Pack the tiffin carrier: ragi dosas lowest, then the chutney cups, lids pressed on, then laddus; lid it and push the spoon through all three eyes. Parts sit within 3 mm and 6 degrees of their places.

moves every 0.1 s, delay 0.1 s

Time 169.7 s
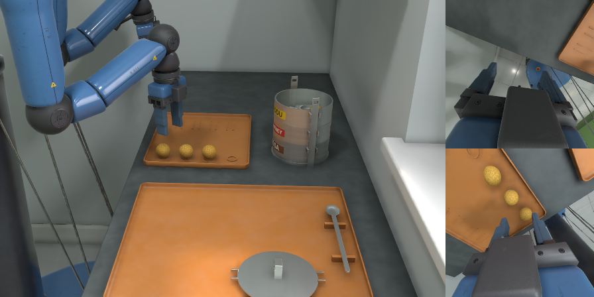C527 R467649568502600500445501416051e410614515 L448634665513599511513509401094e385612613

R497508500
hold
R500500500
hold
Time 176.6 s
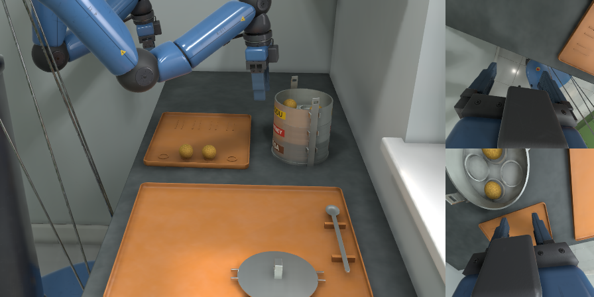C527 R525627571511599501479503402051e455598538 L448634665513599511513509401094e385612613

R458529489498484500500
R459531492498484501500
R460532494498484500500
R462531495499485499500
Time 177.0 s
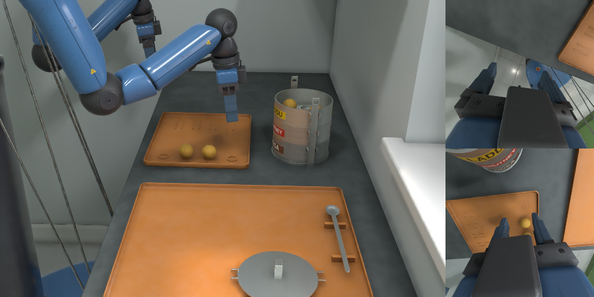C527 R507640567512599501504501400051e436609530 L448635665513599511513509401094e385612613

R468528495500487499500
R480522497500492499500
R491516499
R498508500500499500500
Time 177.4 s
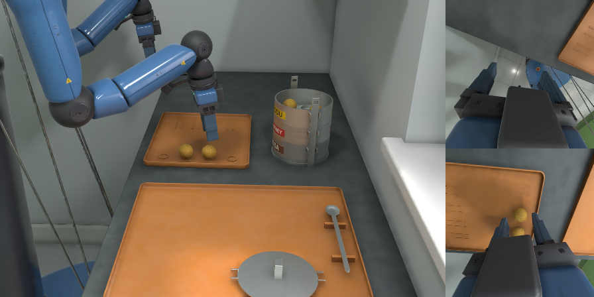C527 R495651565514599503520500402051e422613523 L448634665513598511513509401094e385612613

R500502500
hold
hold
hold
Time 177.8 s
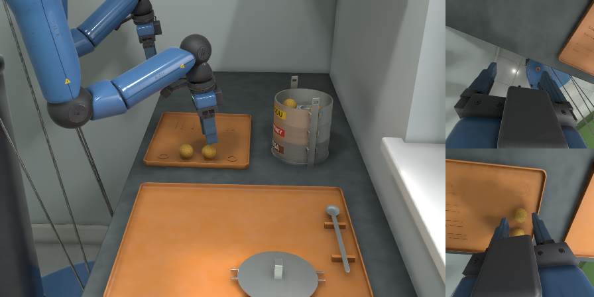C527 R495653565514599503520500402051e421613522 L448635665513599511513509401094e385612613

hold
R501506500
R501514501
R500521500
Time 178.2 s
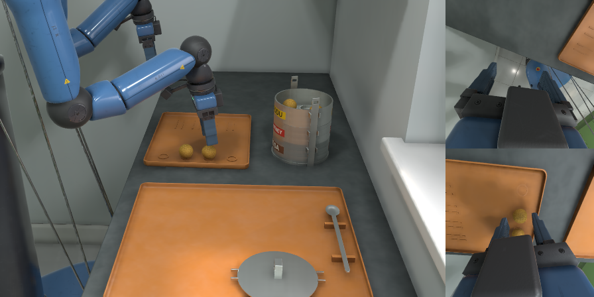C527 R495654565514599503520500402051e421613522 L448634665513599511513509401094e385612613

R499524500
R499519500
R500512500
R500506500
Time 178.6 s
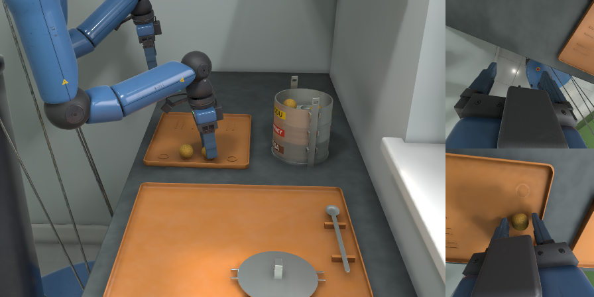C527 R495663566514599503520500402051e419613521 L448634665513599511513509401094e385612613

hold
hold
R500499500500500500483
hold
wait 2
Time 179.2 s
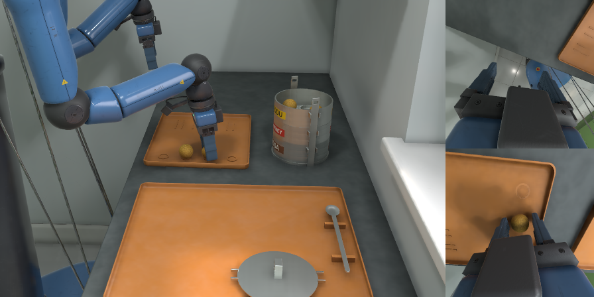C527 R494664566514599503520500402051e419613521 L448634665513599511513509401094e385612613

hold
hold
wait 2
R502490500500499500500
R505479501500497500500
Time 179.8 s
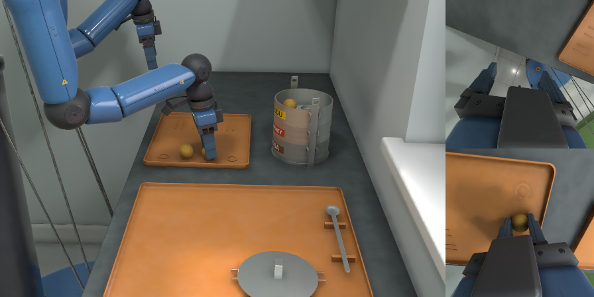C527 R495664565514599503520500402036e419613521 L448635665513599511513509401094e385612613

R513467502500494500500
R522459504500490500500
R529455505500487500500
R532455505500486500500
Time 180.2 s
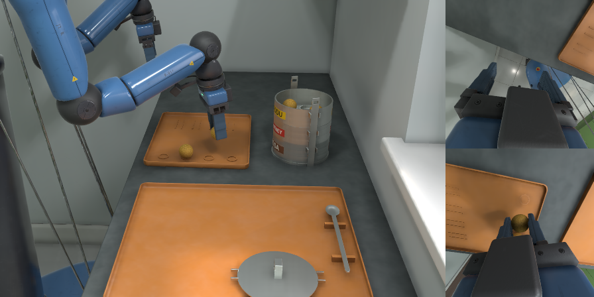C527 R502648567514599505532500405036e426612525 L448634665513598511513509401094e385612613

R533456506500486499500
R534457506501486498500
R537461508501485498500
R541469511500485498500
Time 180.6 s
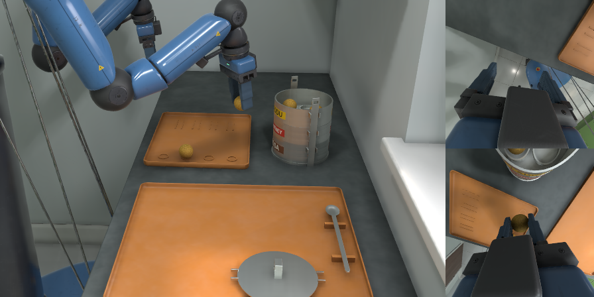C527 R517629569514599509552500415036e442606531 L448635665513599511513509401094e385612613

R545482515499486500500
R548494519498486502500
R550499520499486502500
R550500520500486501500
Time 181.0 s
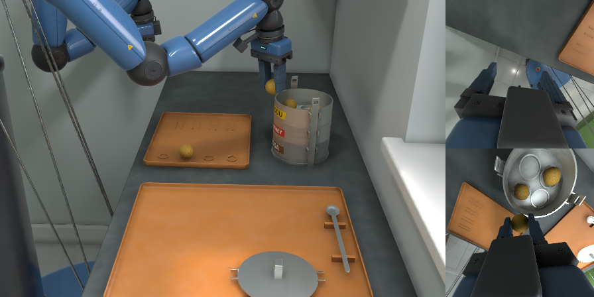C527 R538623576510599510570500428036e461595539 L448634665513598511513509401094e385612613

R546500518500487500500
R541500517500489499500
R529503512500492499500
R516506507500495499500
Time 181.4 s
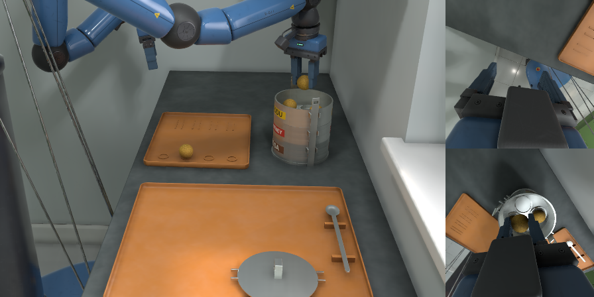C527 R557623584507599511582500443036e478575545 L448635665513598511513509401094e385612613

R507506503
hold
hold
hold
